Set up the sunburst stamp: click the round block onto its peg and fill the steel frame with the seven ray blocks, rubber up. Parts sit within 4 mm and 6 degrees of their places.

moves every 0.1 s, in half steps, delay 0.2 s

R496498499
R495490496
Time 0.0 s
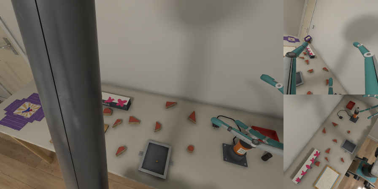C545 R566578314453511588588510546175t500404700i583548700m417548700e616656241

R495472492503500499500e496486488
R495454490e493468478
R495446492e488460474
R496456499500500500500e489466479
R499478508497500501500e491482484
R500494511
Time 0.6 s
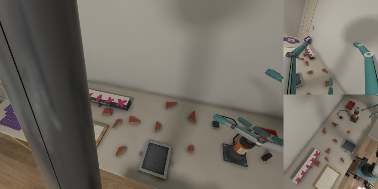C545 R565571312453510588588509546175t500404700i583548700m417548700e615649237

hold
hold
hold
hold
B501503500
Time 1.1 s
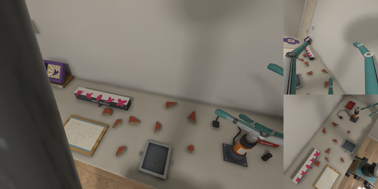C545 R566570314453511587588510546175t500404700i583548700m417548700e615648236

B502512500
B504526500
B506541500
B507552500
B508559499
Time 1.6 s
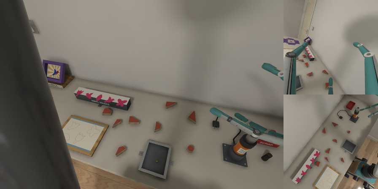C545 R559570317453510587588511546175t500404700i583548700m417548700e606646239

B509561499
B509559500
B508552500
B507543500
B505532500
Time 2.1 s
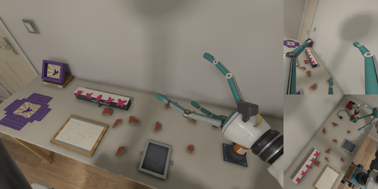C545 R524569332453511588588510546175t500404700i583548700m417548700e577647252

B502518500
hold
hold
hold
hold
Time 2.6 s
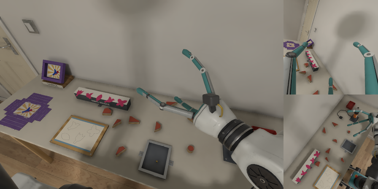C545 R521570334453510588588511546175t500404700i583548700m417548700e569649256

hold
hold
hold
hold
hold
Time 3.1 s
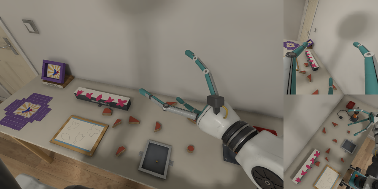C545 R520570334453511588588510546175t500404700i583548700m417548700e569648256

hold
R501498498498500499500t500505500i496498500m504498500
R505498498495500496500t500510500i491495500m509495500
R519498496485500490500t500512500i490494500m510494500
R532498495475500486500t500511500i491495500m509495500
R543504493467500481500t500511500i491495500m509495500
R549512491463498479500t500511500i491495500m509495500
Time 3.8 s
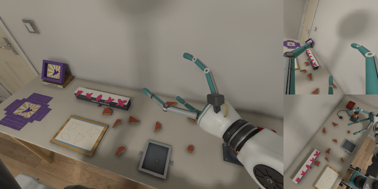C545 R522570334453516587588510546155t500416700i573542700m427542700e570642252

R550526491459498478500t500511500i491495500m509495500
R550538493459500478500t500511500i491494500m509494500
R547554494459500478500t500511500i490494500m510494500
R543568495460500476500t500511500i490494500m510494500
R542586497460498476500t500511500i490495500m510495500
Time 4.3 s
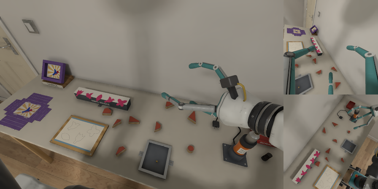C545 R534579332458549577589509544116t500437700i556532700m444532700e572623239

R539600498460500476500t500511500i490495500m510495500
R537612497458500475500t500512500i490494500m510494500
R535622498458500475500t500512500i490494500m510494500
R532632500458498475500t500512500i490494500m510494500
R530640501459498478500t500512500i489494500m511494500
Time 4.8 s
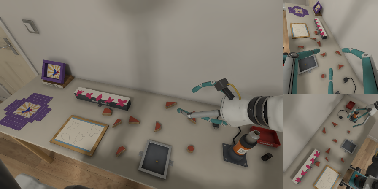C545 R543602330468575558590506542078t500456700i540523700m460523700e571619236

R527644502459500478500t500512500i489494500m511494500
R523644500460500476500t500506500i491495500m509495500
R521642502460500476500t500504500
R518638503460498476500t500504499i496497499m504497499
R516626502459498478500t500501500i499499500m501499500e489386466
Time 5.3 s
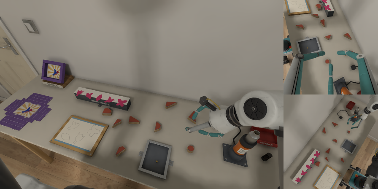C545 R550630329480591536591504542047t500471700i526515700m474515700e572623237

R512614502460498476500e481334478
R507598503463500479500e477334508
R502584507469498482500
R500566506477500487500
R499548502
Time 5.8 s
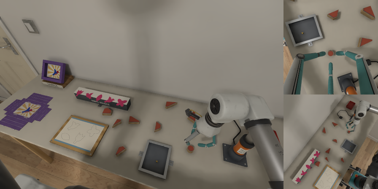C545 R554656328495600508591501542043t500472700i524514700m476514700e568594236

R498528499
R499514497
hold
R498500499
hold
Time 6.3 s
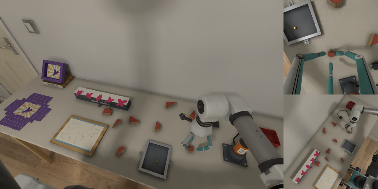C545 R555665328499600500591501542043t500472700i524514700m476514700e567590239

hold
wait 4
R496496499
R494494498
hold
R494494498
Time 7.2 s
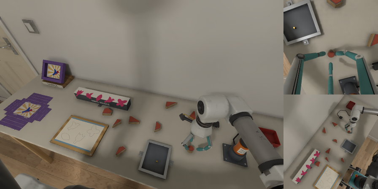C545 R555665328499600500591500542043t500472700i524514700m476514700e567590239

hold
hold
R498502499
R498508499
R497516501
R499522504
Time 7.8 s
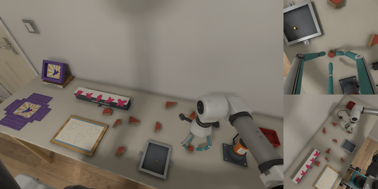C545 R554666328499600500591500542043t500472700i524514700m476514700e567590239

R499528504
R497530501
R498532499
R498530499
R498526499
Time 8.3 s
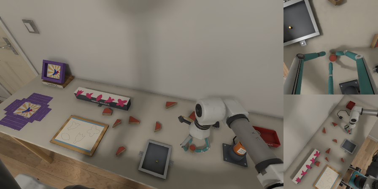C545 R554671329499600500591501542043t500472700i524514700m476514700e568592240

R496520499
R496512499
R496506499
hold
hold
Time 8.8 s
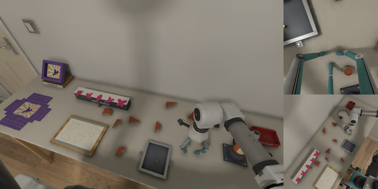C545 R554676329500600500591500542043t500472700i524514700m476514700e568593241

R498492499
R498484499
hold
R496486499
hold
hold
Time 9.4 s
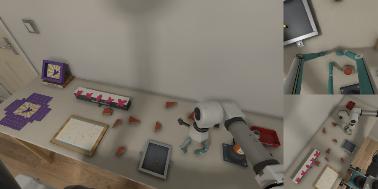C545 R554674329499600500591500542043t500472700i524514700m476514700e568593241

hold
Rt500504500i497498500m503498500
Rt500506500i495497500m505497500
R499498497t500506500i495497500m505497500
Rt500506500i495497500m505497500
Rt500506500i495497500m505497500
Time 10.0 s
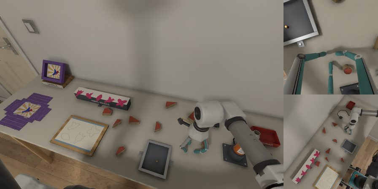C545 R554674329499600500591500542034t500477700i521512700m479512700e568592241

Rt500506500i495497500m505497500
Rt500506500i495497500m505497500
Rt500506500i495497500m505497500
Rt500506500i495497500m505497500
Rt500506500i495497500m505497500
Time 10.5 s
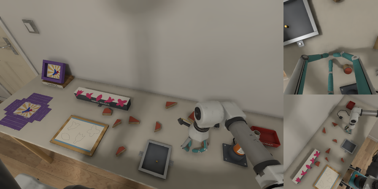C545 R554674329499600500591500542015t500487700i513507700m487507700e568593240

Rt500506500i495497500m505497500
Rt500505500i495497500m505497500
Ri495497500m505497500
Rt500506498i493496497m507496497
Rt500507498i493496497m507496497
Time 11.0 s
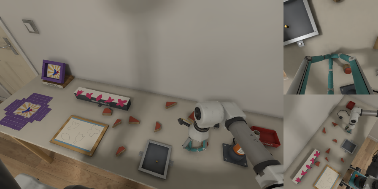C545 R554674329499600500591500542000t500495701i506503701m494503701e568593240

hold
Rt500507497i493496497m507496497
Rt500506497
hold
R498494499t500503499i496497498m504497498
R498488499t500493500i505502499m495502499
R498474499t500481500i515508500m485508500
R500456500t500478500i518510500m482510500
R516446504
R539446511
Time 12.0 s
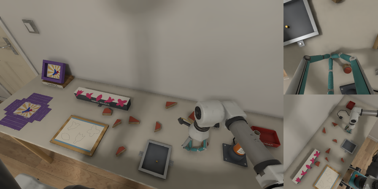C545 R555671329499600500591500542030t500478700i518511700m482511700e568592240

R562458517
R581476524
R582492525
R573506522
R553514514
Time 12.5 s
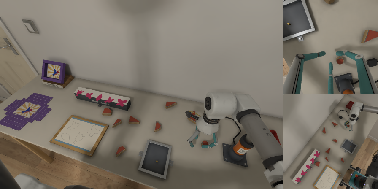C545 R565664332499600500591501542043t500472700i524514700m476514700e567587243

R529512507
R510508502
R500502500
hold
hold
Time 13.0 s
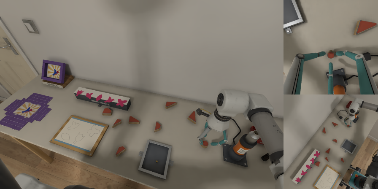C545 R574666335499600500591501542043t500472700i524514700m476514700e567587245

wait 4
R498500499
R498506499
R498514499
R499522497
R499528497
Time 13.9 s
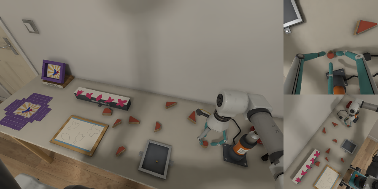C545 R574667335499600500591500542043t500472700i524514700m476514700e567588245

R499528497
R498524499
R496516499
R496508499
hold
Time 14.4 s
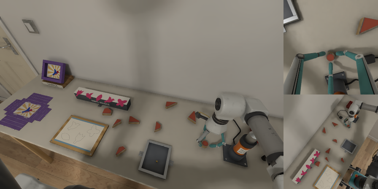C545 R574673335499600500591501542043t500472700i524514700m476514700e568590246

hold
hold
Rt500503500i497498500m503498500
Rt500506500i495497500m505497500
hold
Rt500506500i495497500m505497500
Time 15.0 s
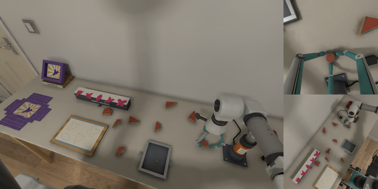C545 R574674335499600500591500542039t500474700i522513700m478513700e568590246

Rt500506500i495497500m505497500
Rt500501500i499499500m501499500
R499498497t500505498i494496497m507496497
Rt500509496i488493495m512493495
Rt500509497i489494496
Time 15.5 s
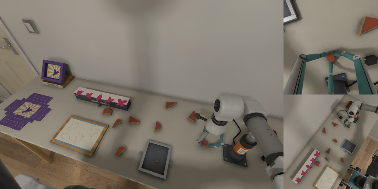C545 R574674335499600500591500542030t500479700i519511700m481511700e568590246

hold
Rm510493497
hold
hold
R496490499
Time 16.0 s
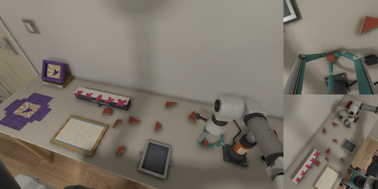C545 R574674335499600500591500542028t500480699i518510699m482511699e568590246

R496482499
R493464497
R483450494
R454446485
R424454475
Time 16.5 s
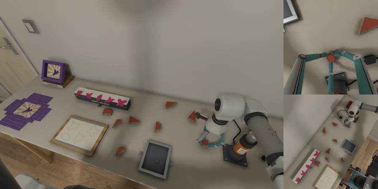C545 R574670335499600500591500542028t500480699i518510699m482511700e568589245

R397466467498500499500
R386478463
R380486460
R376490459
R376494459
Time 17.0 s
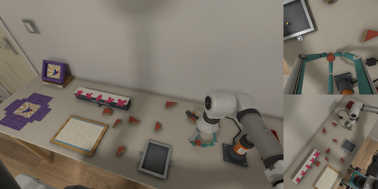C545 R557663330500600500591500542028t500480699i518510699m482511700e567587240

R376496459
R376500461
R376504461
R378508462
R384514462
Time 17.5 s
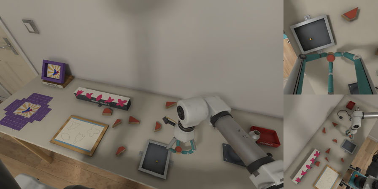C545 R532663321500600500591500542028t500480699i518510699m482511700e565583239

R407520469
R433524479i489495497m511493496
R462522488
R481516495
hold
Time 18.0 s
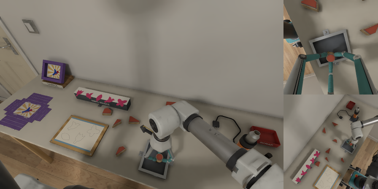C545 R512667315500600500591500542028t500480699i517510699m482511699e562576244

hold
hold
hold
hold
hold
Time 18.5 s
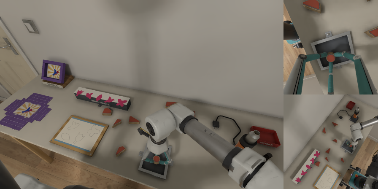C545 R511669315500600500591501542028t500480699i517511699m482511699e562576245

hold
R498498499
R499502497
R501504498
R499508497
R498510499
R498512499
R498510499
R498510499
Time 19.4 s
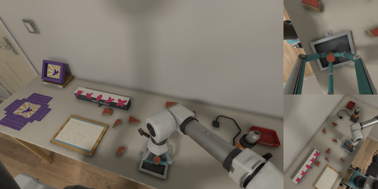C545 R512671315500600500591501542028t500480699i517511699m482511699e563577245

hold
hold
hold
hold
Rt500518494i476487490m525486489
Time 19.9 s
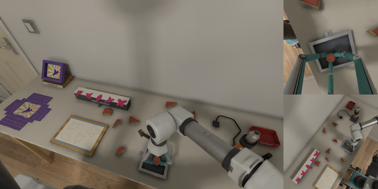C545 R512672315500600500591500542028t500480699i517511699m482511699e563578245

Rt500533486i459477478m543476477
Rt500543479i447470466m554469465
R496498499t500542480i446469466m554468465
R498502499t500540482m554467465
R498506499
R498508499i446470466
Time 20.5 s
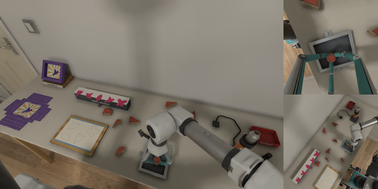C545 R512672314500600500591501542025t500483697i517510699m483512699e563578245

R498512499
R498514499
R498514499
R498514499
Rt500542480i448469467m553468467
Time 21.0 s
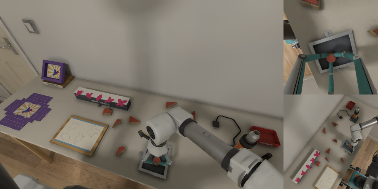C545 R511673314500600500591500542025t500483697i517510698m483512699e563578246

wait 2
R500506500t500535485i455474475m546472474
R500500500t500528489i463478482m538476481
R500494500t500524492i468481486m533479485
R498490499t500522493i471484488m529482488
Rt500520494i474486490m526484490
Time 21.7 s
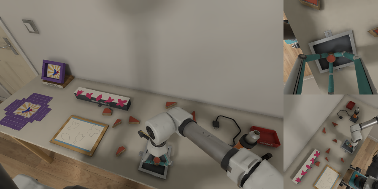C545 R512673314500600500591500542026t500482697i517509698m483511699e563578246

Rt500519494i476487490m524486490
Rt500518494i477488491m523486491
Rt500517495i478489492m521487492
Rt500516495i479489492
Ri480489492m520488492
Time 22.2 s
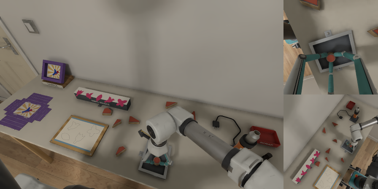C545 R512673314500600500591500542027t500481698i517509699m482511699e563578245

R496498499
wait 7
Rt500511497i486492495m514491495
Rt500503499i496498499m504497499
Rt500499500i501500500m499500500
Rt500499500i501500500m499500500
Rt500498500i501501500m499501500
Rt500498500i502501500m498501500
Rt500498500
Rt500498500i502501500m498501500
Rt500498501m499500500
Rt500498501i501501500m499500500
R498498499t500498501
hold
Rt500499500
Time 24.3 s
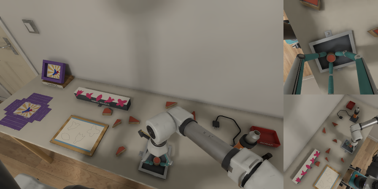C545 R512673314500600500591500542039t500474700i522513699m478514700e563578246

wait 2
R498492499t500497500i503502500m497501500
R496484499
R497468503i502501500
R498452510500504500500
R500446532501512498500
R504450557501522498500
R507462582500532500500
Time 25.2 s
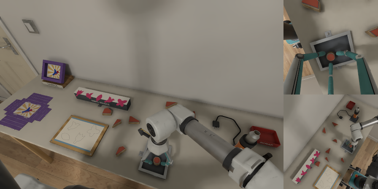C545 R512668315500600500591501541045t500471700i525514699m475515700e562575245

R508474597500538500500
R510484602500540500500
R509492604502542501500
R511496605502542501500
R512500603503542499500
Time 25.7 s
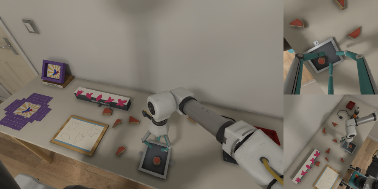C545 R514661333500600499598500518045t500471700i525514699m475515700e554563260

R510504602503540499500e477494588
R508508602503540499500e490516586
R508516586503534499500e506536575
R507524565502526501500e509540559
R505524538502516501500e508532541
